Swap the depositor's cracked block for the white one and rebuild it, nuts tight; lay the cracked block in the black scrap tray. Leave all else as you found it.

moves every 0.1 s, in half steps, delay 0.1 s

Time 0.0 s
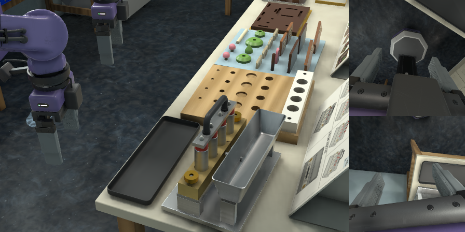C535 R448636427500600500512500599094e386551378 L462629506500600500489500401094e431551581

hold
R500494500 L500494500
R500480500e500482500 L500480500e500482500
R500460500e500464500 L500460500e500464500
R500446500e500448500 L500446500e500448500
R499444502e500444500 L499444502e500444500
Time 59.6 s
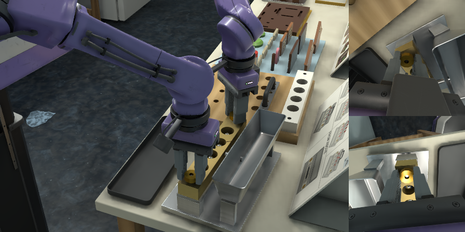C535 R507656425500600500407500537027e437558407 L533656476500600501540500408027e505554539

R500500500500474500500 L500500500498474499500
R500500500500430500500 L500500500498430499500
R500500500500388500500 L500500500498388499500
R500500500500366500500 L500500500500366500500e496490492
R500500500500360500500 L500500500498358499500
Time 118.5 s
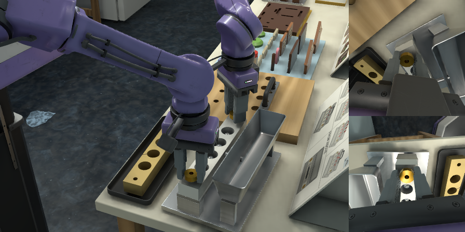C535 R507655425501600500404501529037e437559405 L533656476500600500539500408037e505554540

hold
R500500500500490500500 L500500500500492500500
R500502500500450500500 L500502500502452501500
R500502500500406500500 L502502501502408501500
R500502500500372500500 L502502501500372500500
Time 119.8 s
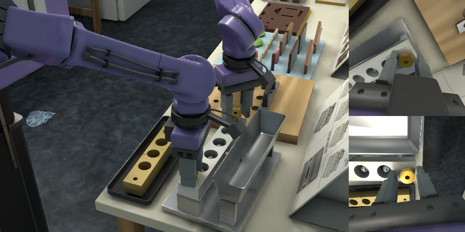C535 R507656425500600500492500400037e436564399 L533656476500600501582500557037e504550535

R498500499500358500500 L498500499498358499500
R500500500500358500500 L498500499498358499500
R500498500500356500500e499504494 L500498500500358500500e490482480
R500500500500358500500 L500498500500358500500
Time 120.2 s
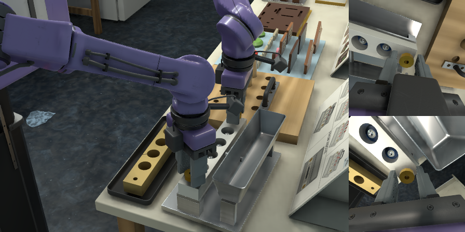C535 R507656425500600500569500427037e436566397 L533656476500600500513500599037e503548533

R500500500500358500500 L500498500500358500500
R500500500500358500500 L500500500501358498500
R500498500500358500500 L500498500501356498500e485480471
R500500500500358500500 L500498500500356500500
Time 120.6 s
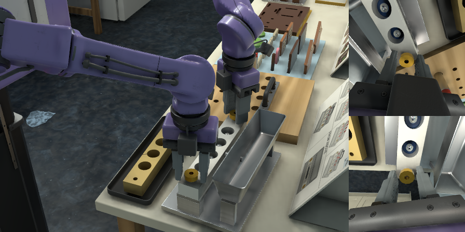C535 R507656425500600500600500502037e436567396 L533656476500600500435500576037e501545529

R500500500500358500500 L500498500500358500500e481478465
R500500500500356500500 L499500502500358500500
R500500500498368499500 L500500500501368498500
R498500499498408499500 L500500500500408500500
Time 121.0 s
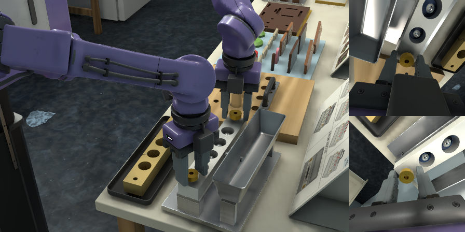C535 R507656425500600500565500576037e435568395 L533656476500600501400500502037e498541523

L500500500500454500500
R500498500500486500500
R502498501500498500463 L499500502500498500463
hold
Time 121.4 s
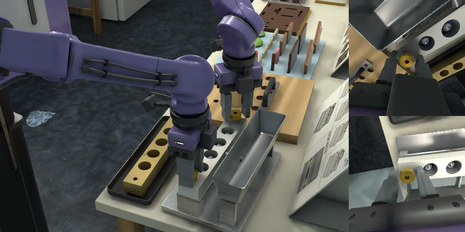C535 R507656425501600500540500592032e435569395 L533656476500600500404500472037e497540521

R500500500
hold
R500500500500510500500e501492506 L500500500500512500500
R500500500500552500500 L500500500500552500500
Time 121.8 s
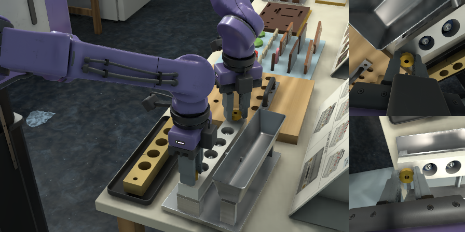C535 R507655425501600500540500591027e435568395 L533656476500600500404500473027e497540521

R500500500500596500500 L500500500500596500500
R500500500502630501500 L500500500500628500500e515516529
R500500500502640501500 L500500500500640500500
R500500500502642501500 L500500500500642500500
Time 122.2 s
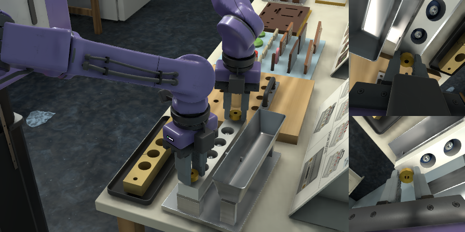C535 R507656425500600500587500550027e435567396 L533656476500600501407500536027e499543526

R500500500500642500500 L500500500500642500500
R500500500500642500500e501490508 L500500500499642502500
R500500500500642500500 L500500500499642502500e512518524
R500500500500642500500 L500500500500642503500
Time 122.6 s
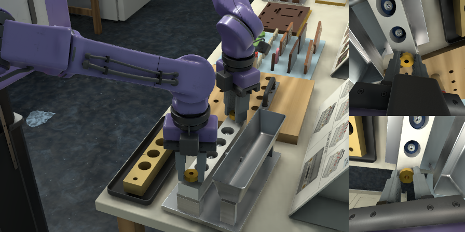C535 R507656425500600500595500469027e436566397 L533656476500600500464500593027e502546531

R500500500500642500500 L500500500502642501500
R500500500500642500500 L500500500500642500500
R500500500500644500500 L500500500500642500500
R500500500500644500500 L500500500500644500500e506512515
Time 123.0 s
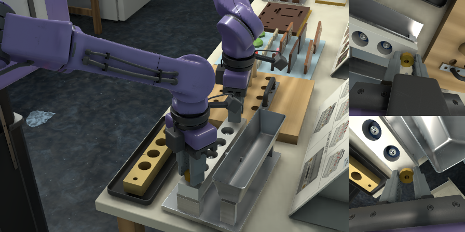C535 R507656425500600500541500409027e436565398 L533656476500600500544500590027e503549535

R500500500500644500500e501488511 L500500500502644501500
R500500500501642498500 L500500500502644501500
R500500500501642498500 L499500502502642501500
R500500500501642498500 L499500502500642500500
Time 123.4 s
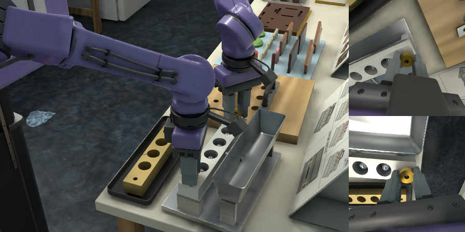C535 R507656425500600500459500409027e436563400 L533656476500600501596500526027e504551537

R500500500502642501500e502490514 L502500501499642502500
R500500500503642500500 L502500501500642503500
R500500500500642500500 L502500501502642501500e504508505
R500500500500642500500 L502500501500642500500
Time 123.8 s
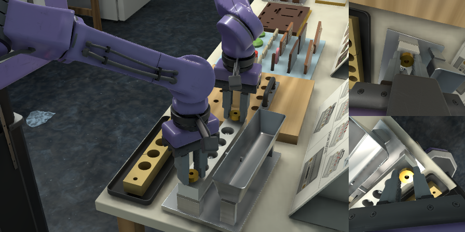C535 R507656425500600500405500469027e436561402 L533656476500600500584500446026e505554539

R500500500500632500500 L502500501500632500500
R500500500500592500500 L502500501500592500500
R500500500500548500500
hold
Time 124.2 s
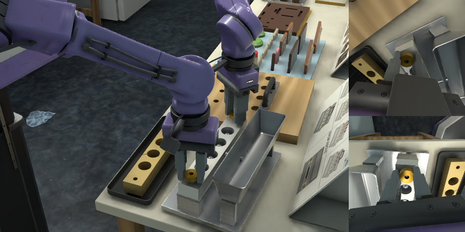C535 R507656425500600500404500528027e437560404 L533656476500600500539500408026e505555540

hold
hold
R500500500500500500510 L502500501502500501511
hold
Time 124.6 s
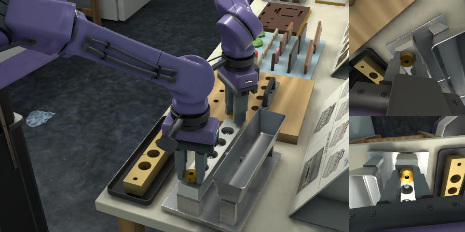C535 R507656425500600500404500529037e437560404 L533656476500600500538500407028e505555540

hold
hold
R500500500500488500500 L498500499500488500500
R500500500500448500500e498502499 L498500499498448499500
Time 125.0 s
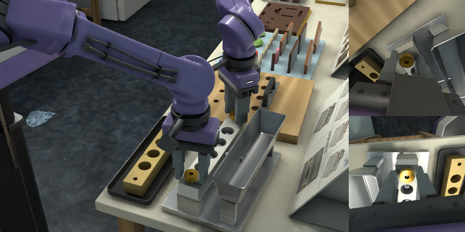C535 R507656425500600500404500528037e437560403 L533656476500600501539501408037e506555540

R500500500500404500500 L498500499500404497500e496490492
R500500500500372500500 L500500500501372498500
R500500500500360500500 L500498500500362500500
R498500499500358500500 L500498500500358500500
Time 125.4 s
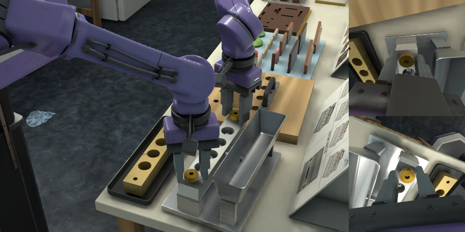C535 R507656425500600500406500466037e436562402 L533656476500600501586500448037e505553538

R498500499498358499500 L500500500498358499500e495488491
R499500502498358499500 L500500500500358497500
R499500502500358500500 L500500500500358497500
R500500500500358500500e499508492 L499498502500356500500
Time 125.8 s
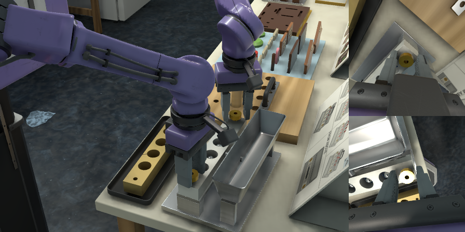C535 R507656425500600500462500408037e436564399 L533656476500600501596499529037e504551537

R501500498500358500500 L500498500500356500500
R500500500500358500500 L500500500500358500500
R500500500500358500500 L500500500500358500500e492484481
R500498500500358500500 L500500500500358497500
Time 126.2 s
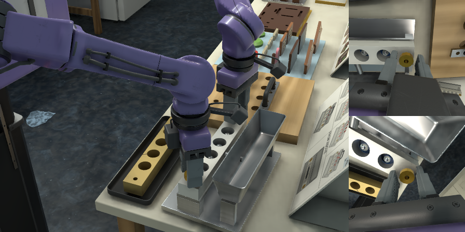C535 R507656425500600500543500410037e436565398 L533656476500600500543500590037e504550535

R500500500500358500500 L498500499501358498500
R498500499500358500500e500504497 L498500499501358498500
R500500500500358500500 L499500502500358500500
R500500500500356500500 L500500500498358499500e487480475
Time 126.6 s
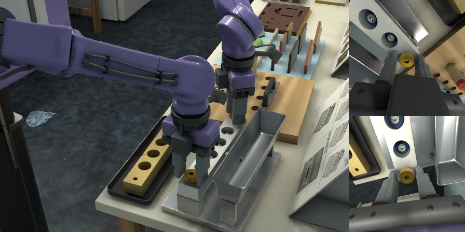C535 R507656425500600500596500471037e436566397 L533656476500600501461499592037e502547531

R499500502500356500500 L500498500498358499500
R500500500500356500500 L500498500500358500500
R498500499500358500500 L500498500500356500500
R500500500500358500500 L500500500500358500500
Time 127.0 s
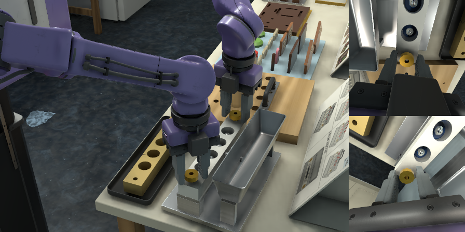C535 R507656425500600500585500552037e436568396 L533656476500600500406500533037e500543527

R500500500500368500500 L500500500501368498500e483480464
R500500500500408500500 L500500500500408500500
hold
hold
